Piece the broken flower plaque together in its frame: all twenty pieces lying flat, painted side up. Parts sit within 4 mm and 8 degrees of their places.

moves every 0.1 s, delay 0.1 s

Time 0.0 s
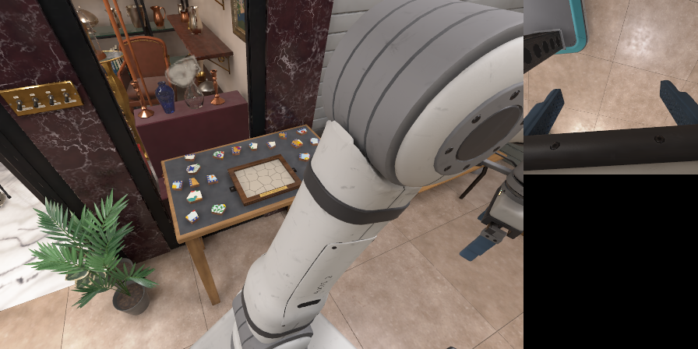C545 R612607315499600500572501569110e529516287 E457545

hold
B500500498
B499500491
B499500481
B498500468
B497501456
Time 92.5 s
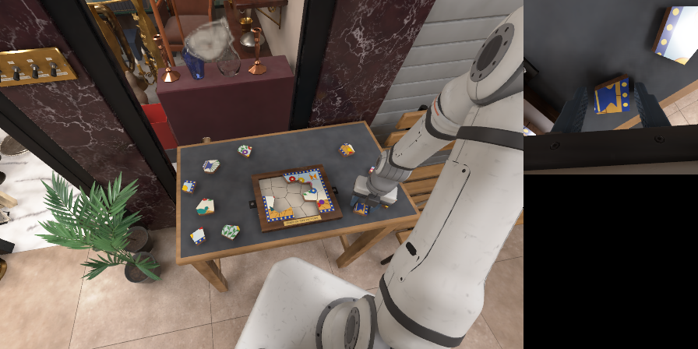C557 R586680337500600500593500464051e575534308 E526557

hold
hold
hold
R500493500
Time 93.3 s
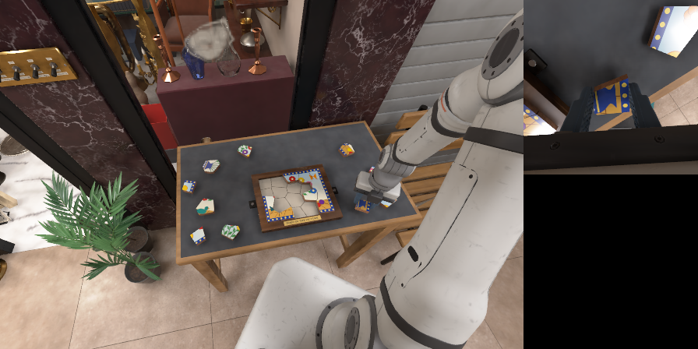C557 R585672337500600500592500461039e572528301 E526557

R466487496500519500500
R451493495500527500500
R441497494501533501500
R436501494501536501500
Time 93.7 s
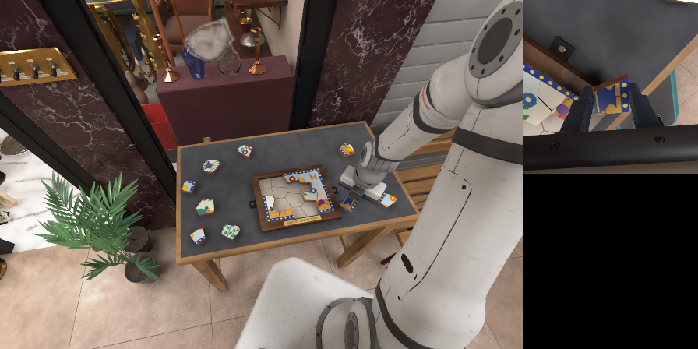C557 R566668335501600500572499431039e560524298 E526557

R434504492500537501500
R439506493500535501500
R447506494500530501500
R461505496500522501500
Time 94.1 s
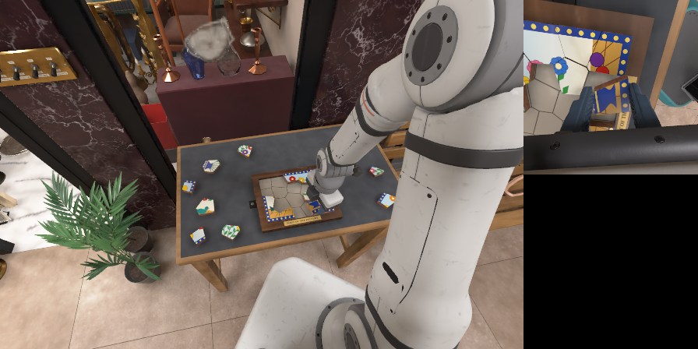C557 R541670332502600500531499405039e546524299 E526557

R477504498500513501500
R490503500501507501500
R497501500
hold
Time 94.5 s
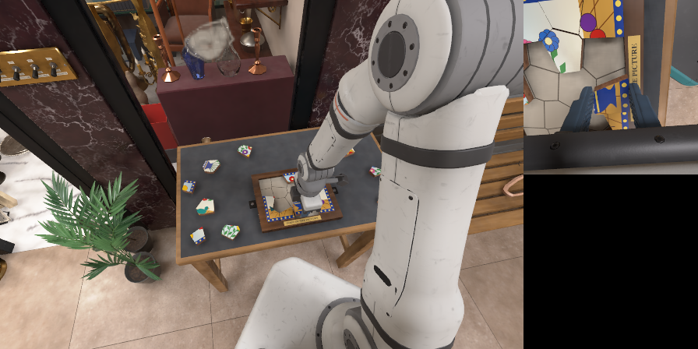C557 R535671331501600500519500402039e542525299 E526557

R500500500
hold
R500501500
R500502500499499501500
R500504501
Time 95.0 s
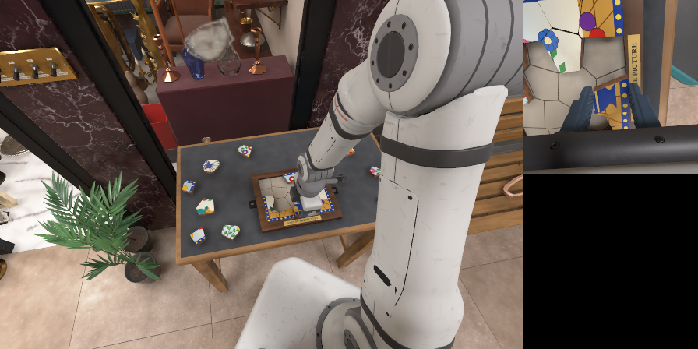C557 R535672331501600500519500402039e542526300 E526557

R500506501
R500506500
R500505499
R500505500
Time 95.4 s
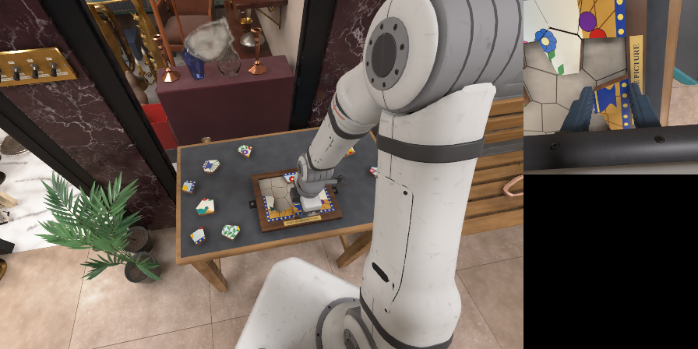C557 R535674332500600499520499402039e541527302 E526557

R500506500
R499506500
R500504500
R500502500
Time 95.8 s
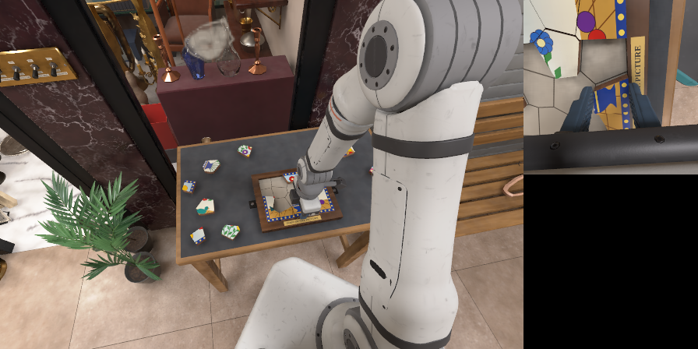C557 R535677332500600499520499402039e541529304 E526557

R500501500
hold
hold
R500501500500500500510
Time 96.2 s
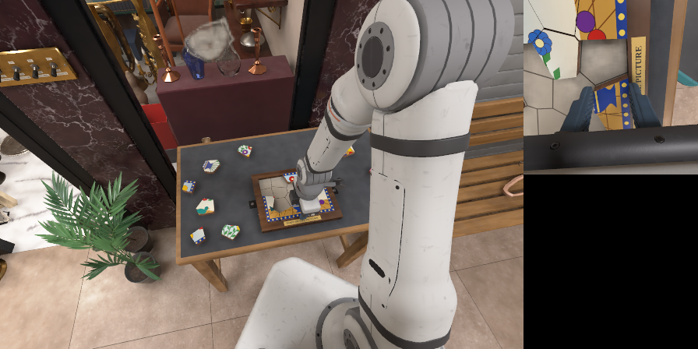C557 R535677332500600499520499402039e541529305 E526557

R500501500500500500506
hold
hold
R500495499
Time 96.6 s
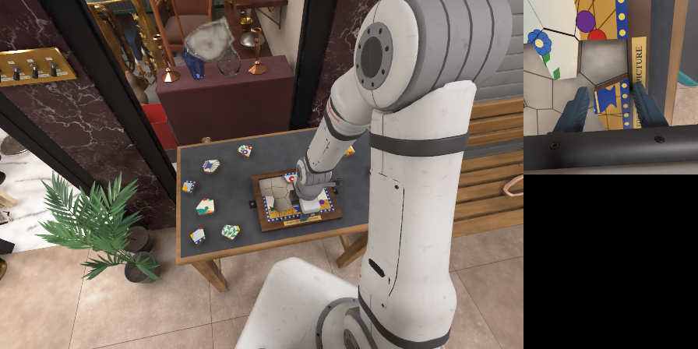C557 R535677332500600499520499402045e541529305 E526557

R500488499
R497484500500499500526
R491485500500497500500
R479489502500493500500
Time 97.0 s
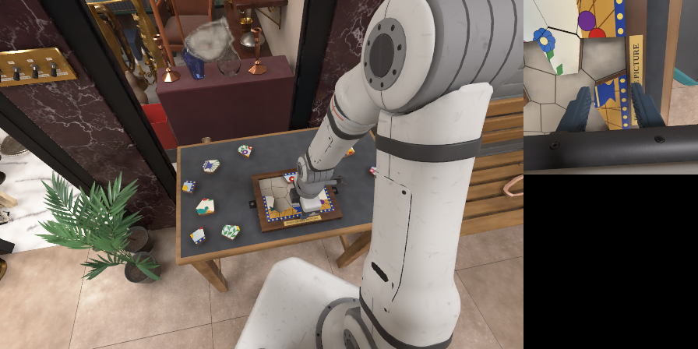C557 R534672332500600500521500402052e541526300 E526557

R464494502500488500500
R451497503500484500500
R442499504500481500500
R439500504500480500500
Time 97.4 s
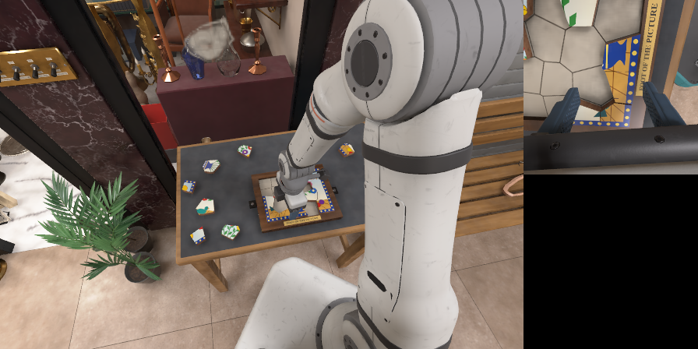C557 R518670333501600500538500408071e530526297 E526557

R438500504500479501500
R438500504500479501500
R439501504500479501500
R439503504500480500500
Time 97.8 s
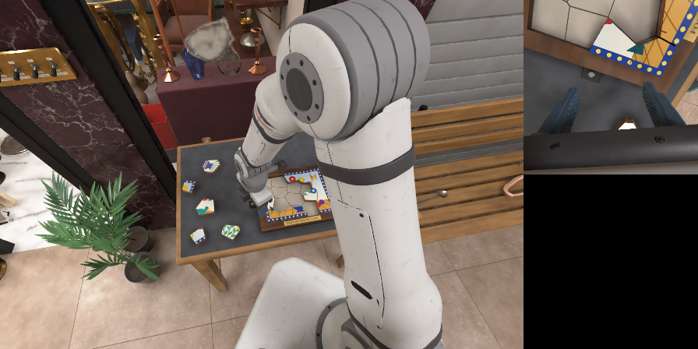C557 R492670334501600500564500423071e516531296 E526557

R439506504500480500500
R442509503500481501500
R449511503500483501500
R463510503500487501500
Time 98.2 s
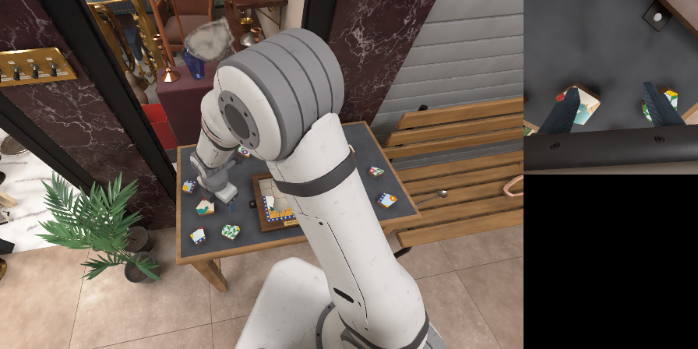C557 R467673335501600500583499445071e503539297 E526557

R478508502500492501500
R490505501
R497502500500499500500
hold
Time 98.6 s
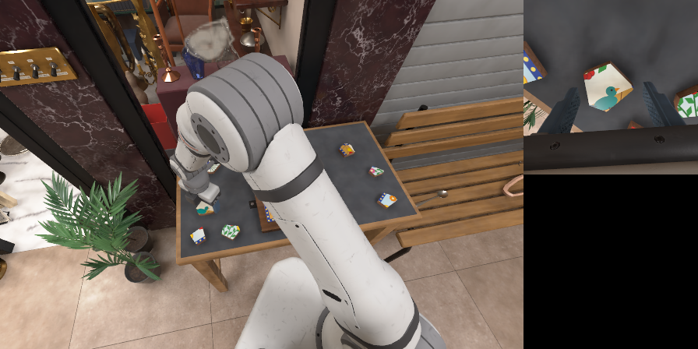C557 R459676336500600500588500453071e499542298 E526557

hold
hold
hold
R500503501
R501507501
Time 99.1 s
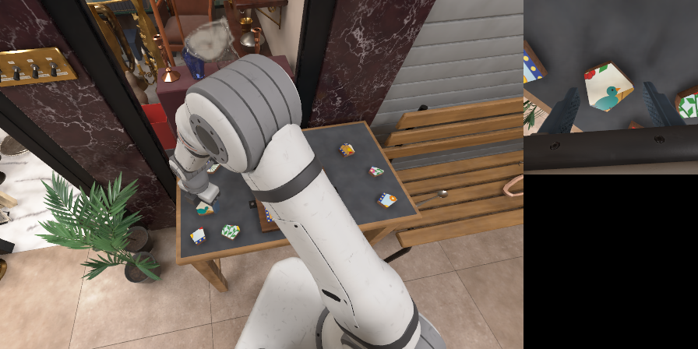C557 R459676336500600500589499454071e499543298 E526557

R501509501
R500507501
R500505500
R500503500500500500483
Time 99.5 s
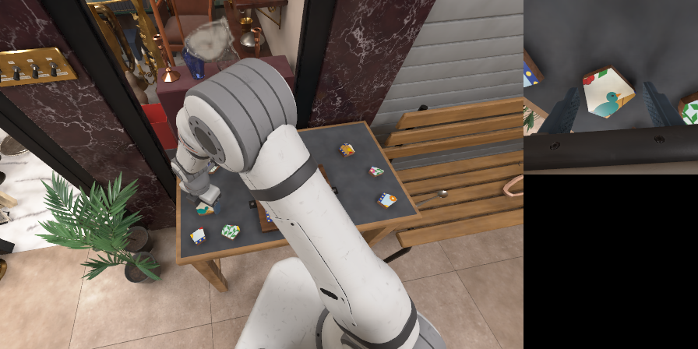C557 R459679336500600500589499453071e498545299 E526557

hold
R500500500
hold
R500498500
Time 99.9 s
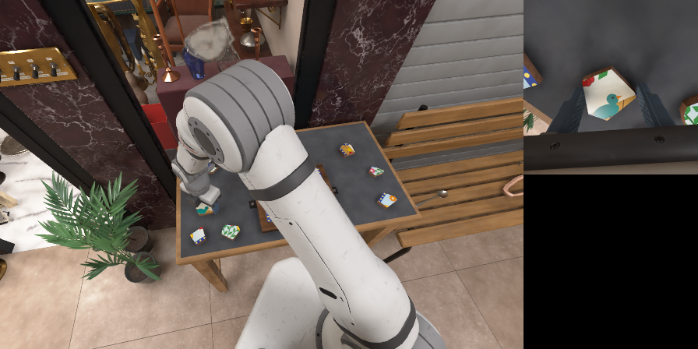C557 R459680336501600500589499453058e498545299 E526557

R500488500
R501478500500500500495
R505474499
R510477500500498500500
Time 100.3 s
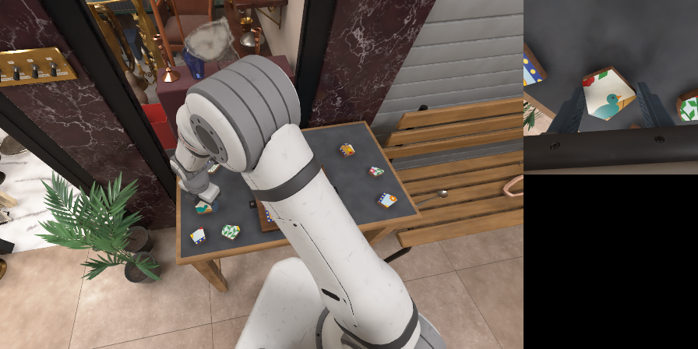C557 R459674336500600500589499453058e501540297 E526557

R524483501500496500500
R539489501500495500500
R552494501500493500500
R559498501500491500500
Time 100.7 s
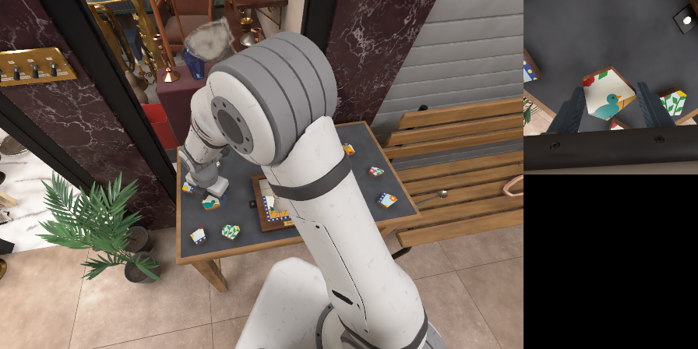C557 R471668336500600500591500459058e510533295 E526557

R562500501500491500500
R563501502500491499500
R562502502500491499500
R561504501500492499500
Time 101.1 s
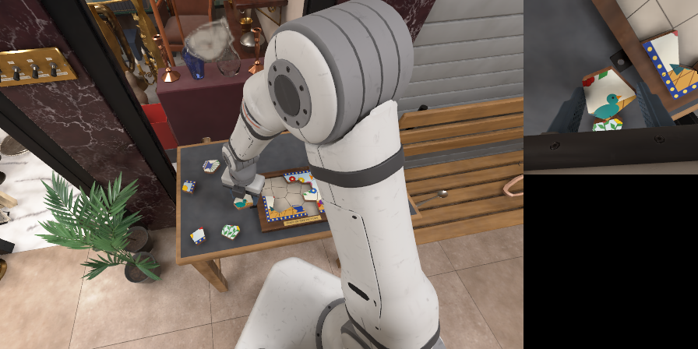C557 R497668337500600500596500472058e524528297 E526557

R555505501501493499500
R546506501500493499500
R530505501500495499500
R517504501
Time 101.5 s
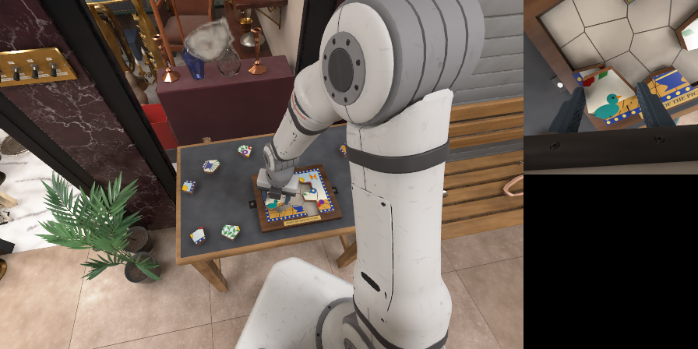C557 R519670338500600500598500482058e533527300 E526557

hold
R501500500500500500500
hold
hold
R500500500
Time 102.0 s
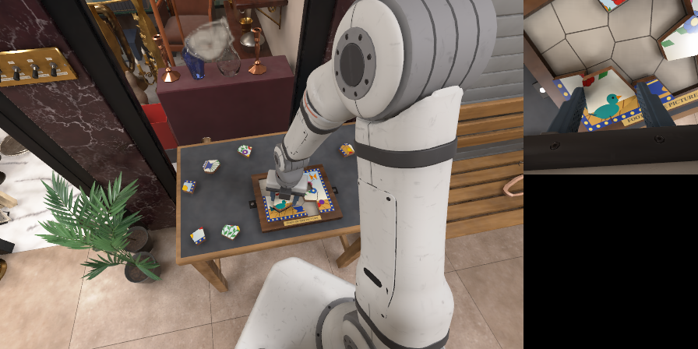C557 R521671338500600500598500483058e534528301 E526557

R500502500
R500503501500499500500
R499505501
R499505500
R500505500
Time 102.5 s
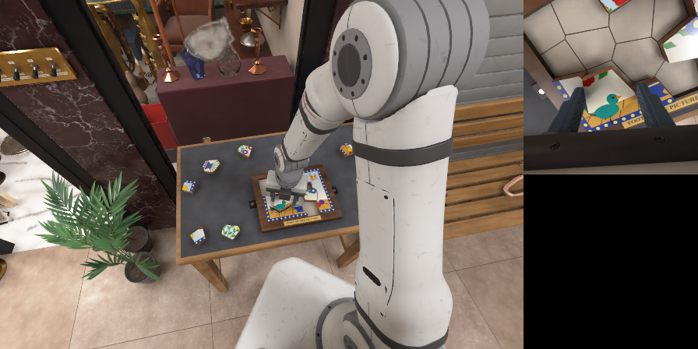C557 R521673338500600500599500483058e533529302 E526557

R500505500
R500506500
R500504500
hold
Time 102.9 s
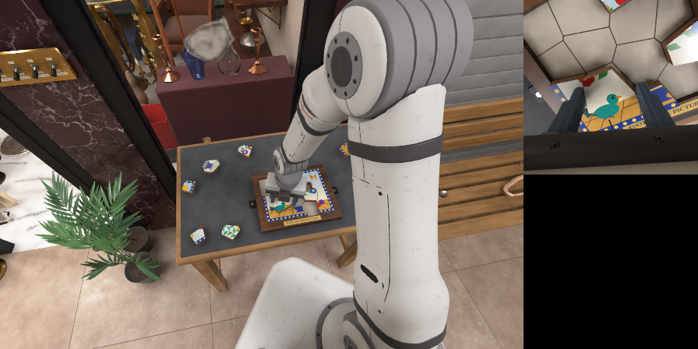C557 R521675338500600500599500483058e533530304 E526557

hold
R500500500500500500510
R500500500500500500506
hold
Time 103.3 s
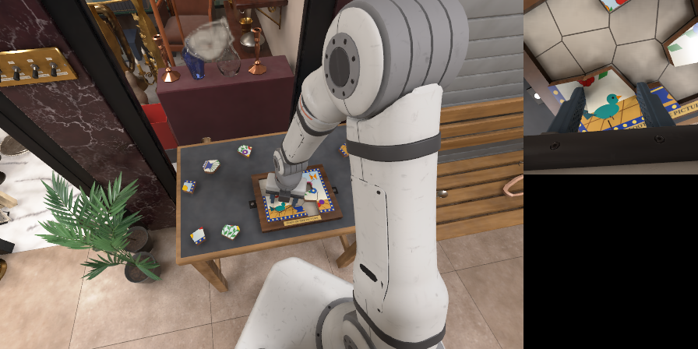C557 R521675338500600500599500483067e533530304 E526557

hold
hold
hold
R500494500
R499489500500500500487
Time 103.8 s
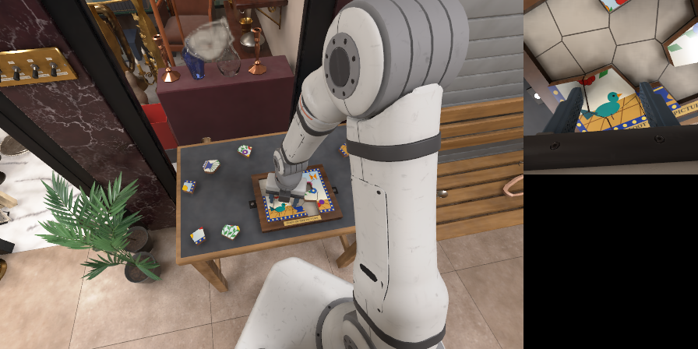C557 R521674338500600500599500483064e533530304 E526557

R495488501
R488491502
R474494506
R461497507500499500500
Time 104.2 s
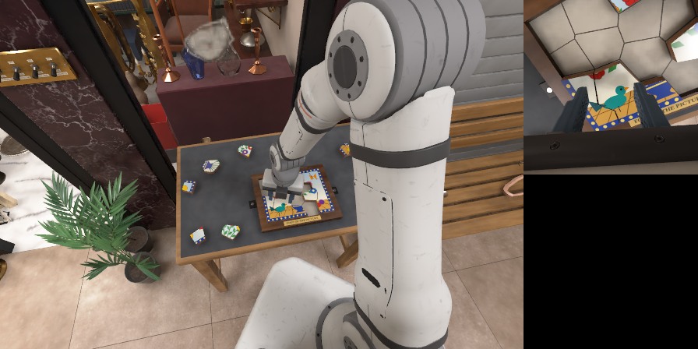C557 R515670339500600500599500483051e531528301 E526557

R450499510
R446499511500499500500
R444500511500498500500
R444500511
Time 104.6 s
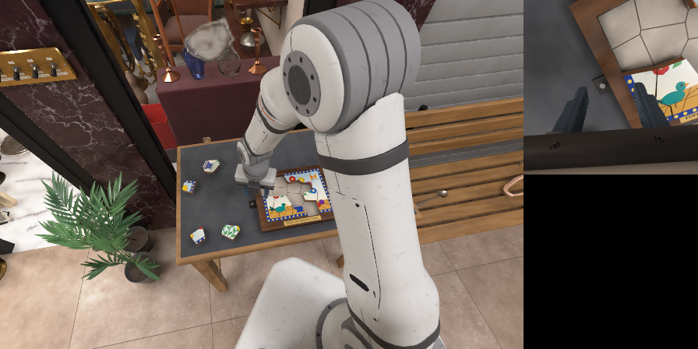C557 R494670344501600500599499485051e519533301 E526557

R444500512500498501500
R445500512
R445500511500499501500
R444501511500499501500
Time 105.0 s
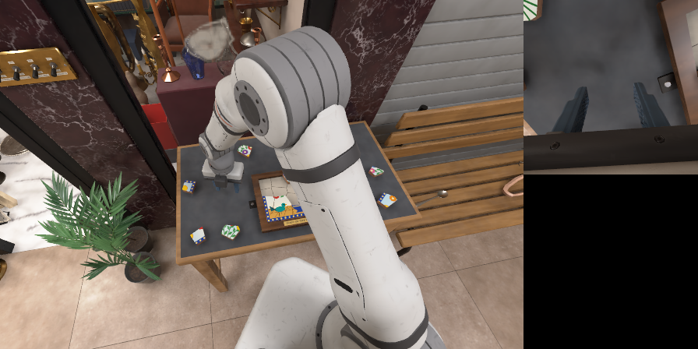C557 R470670348501600500599499487051e508540302 E526557

R444504512500498500500
R446508512
R451511510500499501500
R459511508500499501500
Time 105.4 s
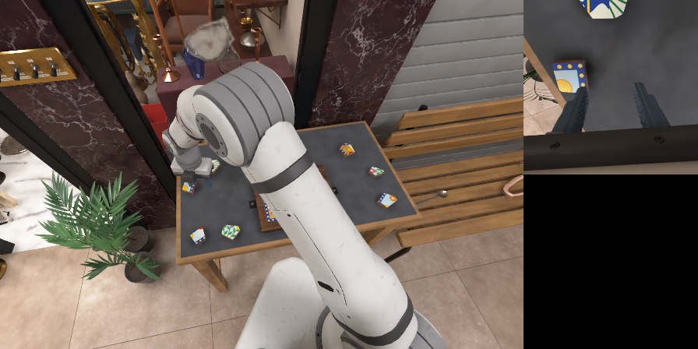C557 R448673353501600500599499489051e496551304 E526557

R473509505
R486506503
R495503501
hold
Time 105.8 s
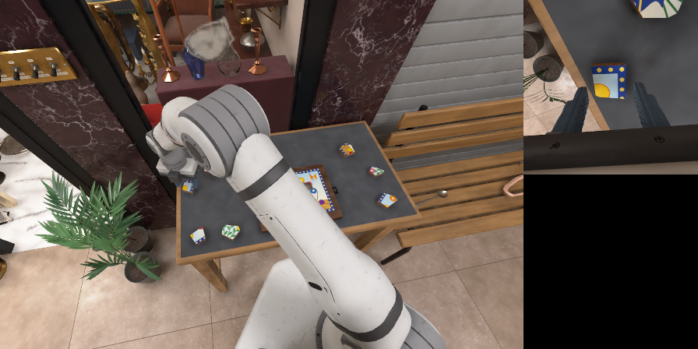C557 R440676354501600500599499490051e491557305 E526557

hold
hold
R501504501
R501508501500499500500
R501510501
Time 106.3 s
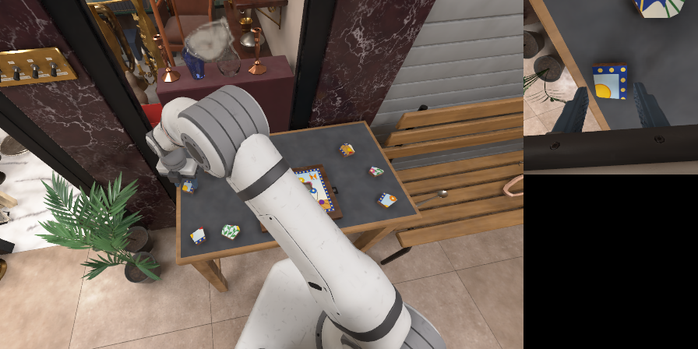C557 R440678354500600500600500490051e491558306 E526557

R500508501
R500505500
R500503500500500500483
hold
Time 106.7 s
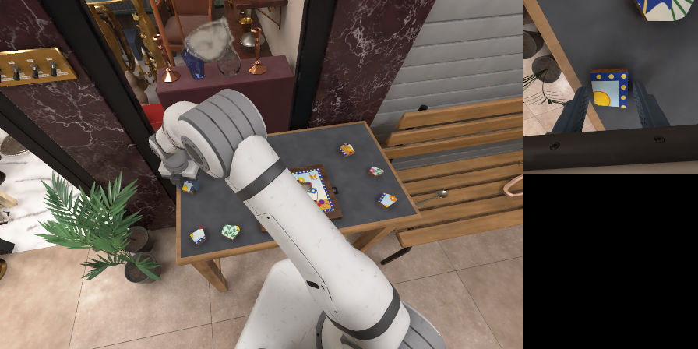C557 R440681355500600500600500491051e490560307 E526557

hold
hold
hold
hold
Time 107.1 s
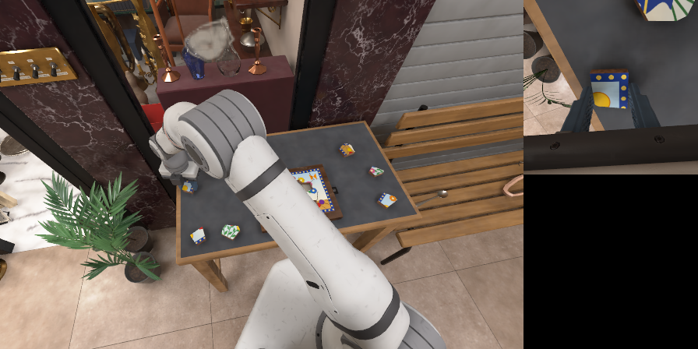C557 R440681355500600500600500491038e490560307 E526557

R500498500500500500495
R500488500
R501478500
R504474500500498500500
R508478500500494500500
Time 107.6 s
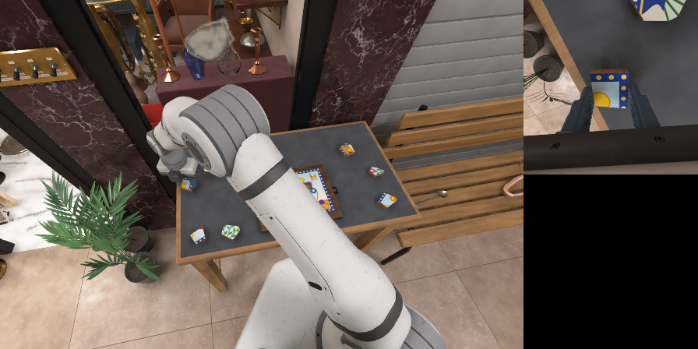C557 R441674355500600500600500492038e492555305 E526557

R519483501500485500500
R530489501500475500500
R540494502500468500500
R545498503500464500500
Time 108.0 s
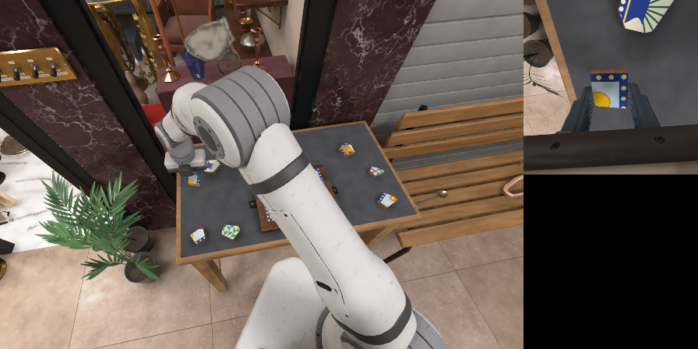C557 R452669355500600500597500524038e500548304 E526557

R548499503500462499500
R548500502500461499500
R547500502500461499500
R547500502500461500500
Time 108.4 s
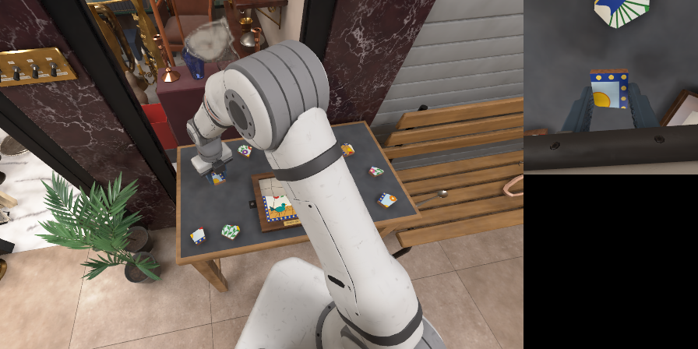C557 R472669357500600499570501572038e510541306 E526557

R548500502500461500500
R548500502500461500500
R548502503501460499500
R547504502501461499500
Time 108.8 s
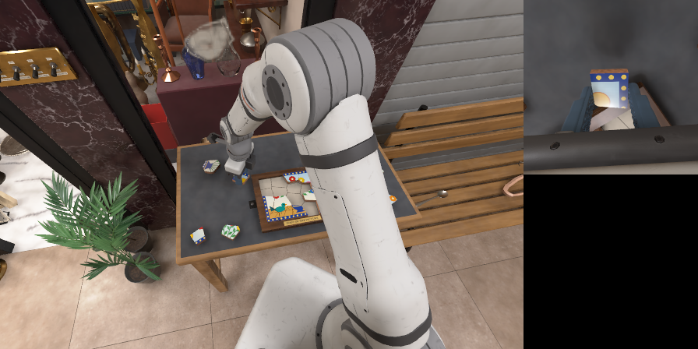C557 R492669358499600499520501598038e520537307 E526557

R542505502500465500500
R535505502500471500500
R523505501500481499500
R512504500500490499500
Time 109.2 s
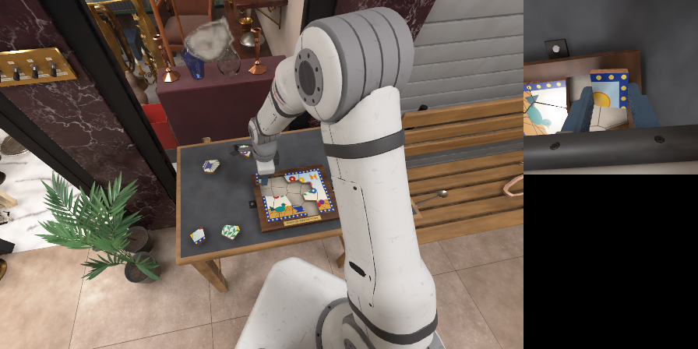C557 R507671358499600499479501598038e527536309 E526557

R504502500500496500500
hold
hold
hold
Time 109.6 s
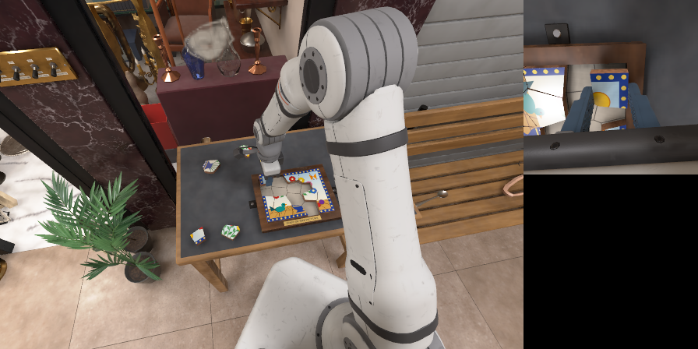C557 R508672359499600499475501597038e528536310 E526557

R499500500
R499502500
R499504500500499499500
R500505501
R500505500
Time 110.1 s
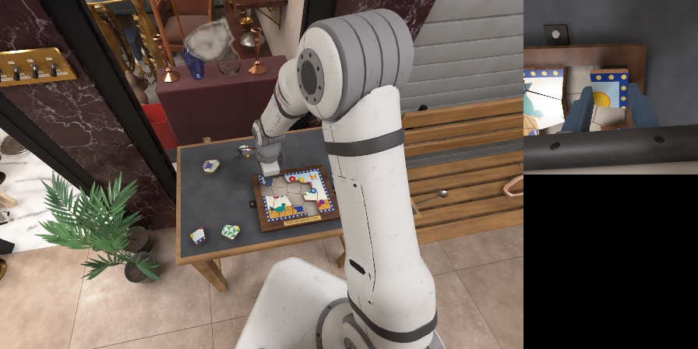C557 R508673359500600499474501597038e527537311 E526557

R500506500
R500506500
R500506500
R500505500
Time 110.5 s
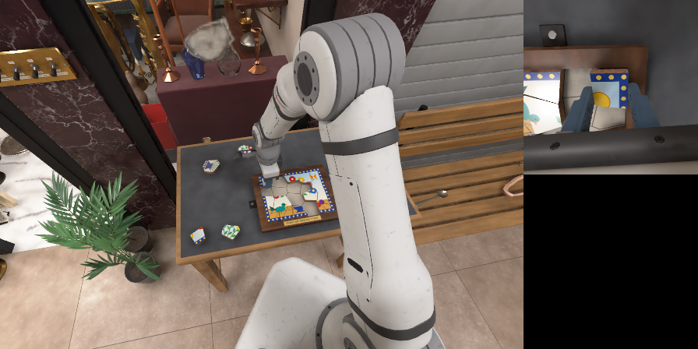C557 R508676359500600499474501597038e527539312 E526557

R500504500
R500502500
R500501500
hold
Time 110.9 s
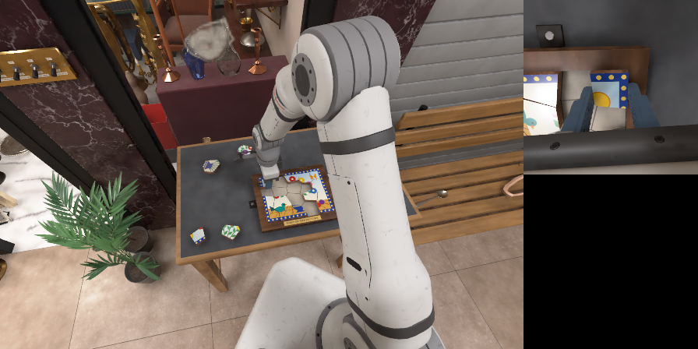C557 R508677359500600499474501597038e526540313 E526557

hold
R500500500501500500510
R500500500501500500506
R500500500500500500500
hold
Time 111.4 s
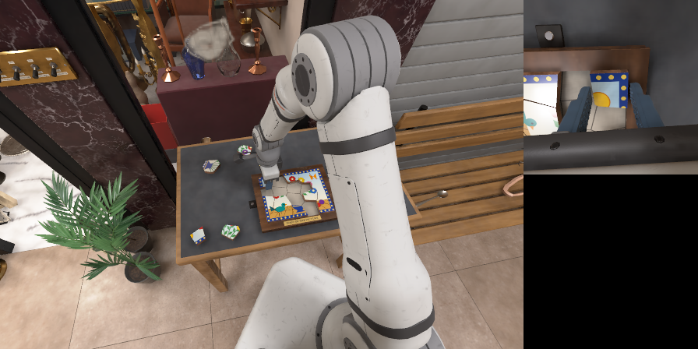C557 R508677359500600500474500597044e526539313 E526557

R500496500
R500489499
R498484497500500500508
R494485494500499500500
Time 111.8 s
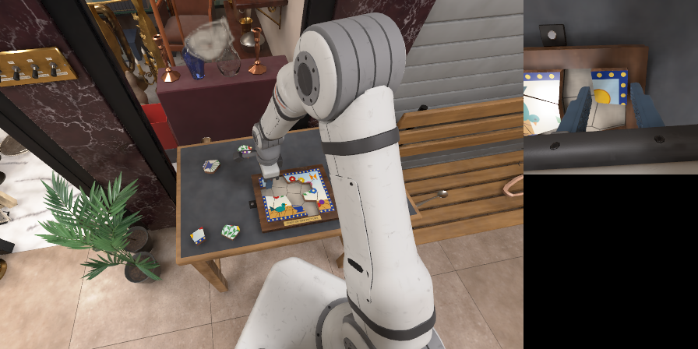C557 R507673358500600500474500597044e527537310 E526557

R485489487500497500500
R474493477500495500500
R465497468500494500500
R459499463500492500500
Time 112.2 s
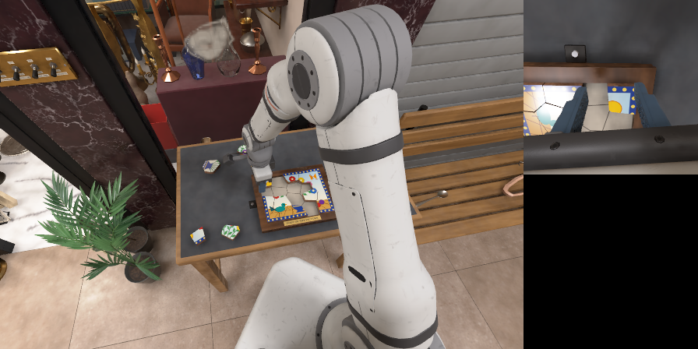C557 R498670350500600500468500595052e522534304 E526557

R457500462500492500500
R457500461500492501500
R456500461500491501500
R456500461499491500500
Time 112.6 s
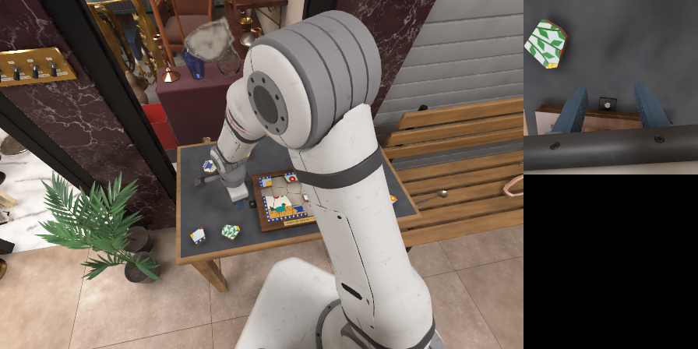C557 R480670333500600500457500590052e512532295 E526557

R456503461499492500500
R457507461500492500500
R460509463500492501500
R464510468499493501500
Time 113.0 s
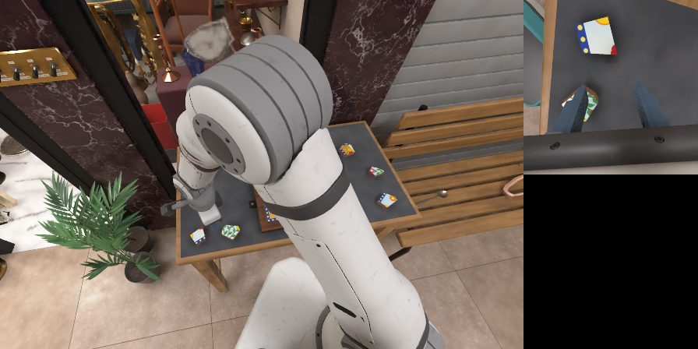C557 R462673317501600500446500584052e501534287 E526557

R473510477499495501500
R484508486500497500500
R493505494
R498502498
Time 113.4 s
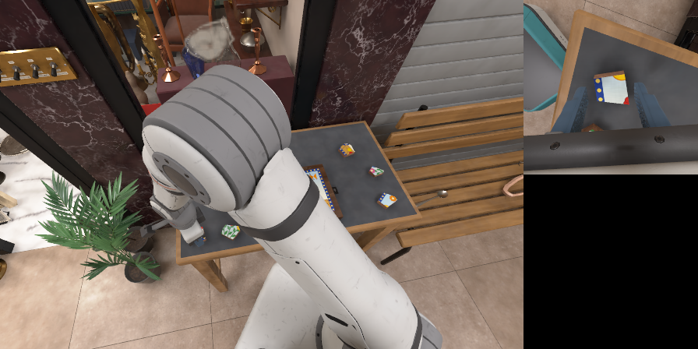C557 R454676310501600500442500581052e495537284 E526557

hold
hold
hold
R501504501
R501508501
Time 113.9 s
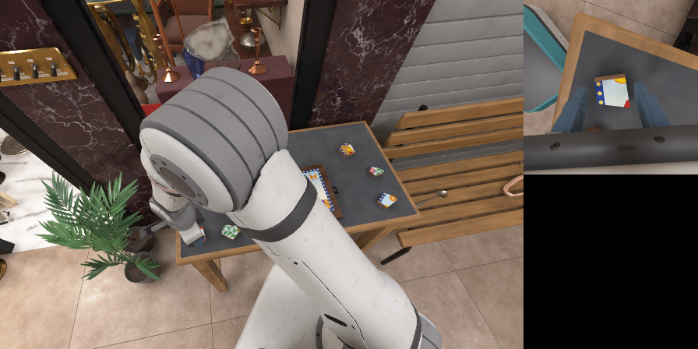C557 R454677310500600500442500582052e494538284 E526557

R501510501
R500508501
R500505501
R500503500500499500483
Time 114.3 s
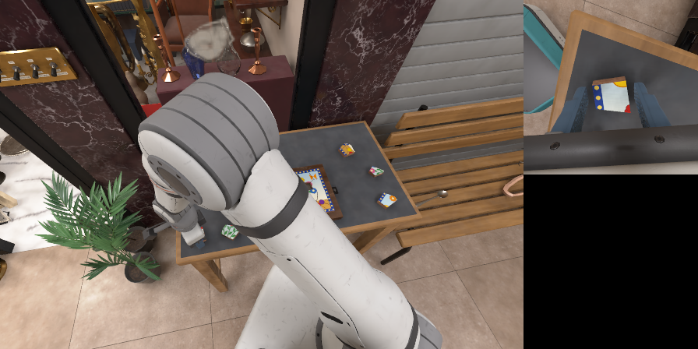C557 R454680310500600500442500582052e493540286 E526557

hold
hold
hold
hold
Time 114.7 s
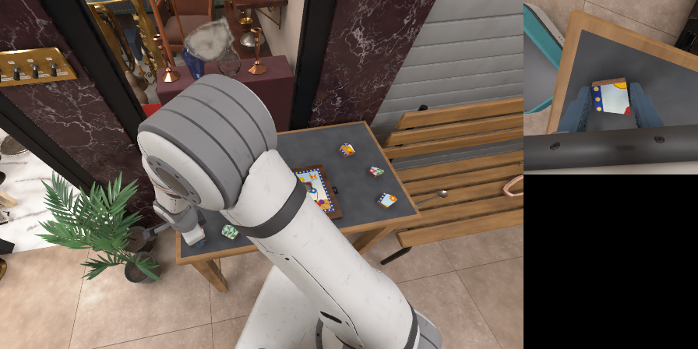C557 R454681310500600500441500581039e492540286 E526557

hold
R500498500
R500488500500500500495
R501478500500501500500
R503475502500503500500
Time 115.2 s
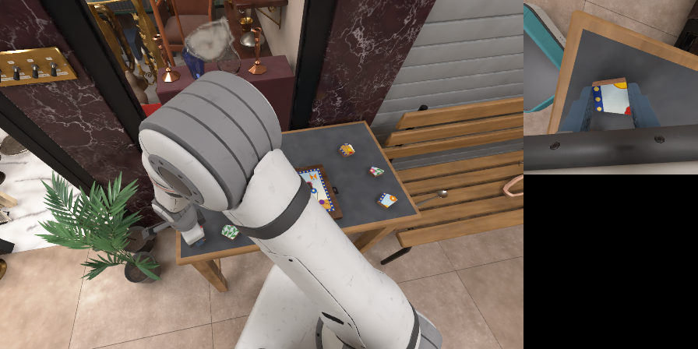C557 R455676310500600500442500581038e495537284 E526557

R507478505500507500500
R514484511500516500500
R524489517500525500500
R532494523500533500500
